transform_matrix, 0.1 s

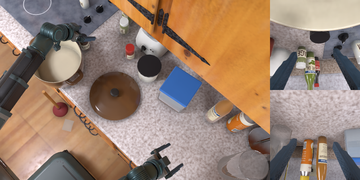R 627 -328 148, 68 -19 -71, 27 96 0, 80. L 770 331 130, 62 2 -78, -5 100 -1, 80. Camera 436 -258 1209, 25 20 -95, 69 -73 3
right matrix: -0.681 0.267 0.682 0.627 0.186 0.964 -0.192 -0.328 -0.709 -0.004 -0.706 0.148; gripper: 0.080
left matrix: -0.781 -0.046 0.623 0.770 -0.039 0.999 0.024 0.331 -0.624 -0.006 -0.782 0.130; gripper: 0.080

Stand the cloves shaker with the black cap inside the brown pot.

right matrix: -0.681 0.267 0.682 0.626 0.186 0.964 -0.192 -0.329 -0.709 -0.004 -0.706 0.148
left matrix: -0.781 -0.046 0.623 0.761 -0.040 0.999 0.024 0.341 -0.624 -0.006 -0.782 0.129
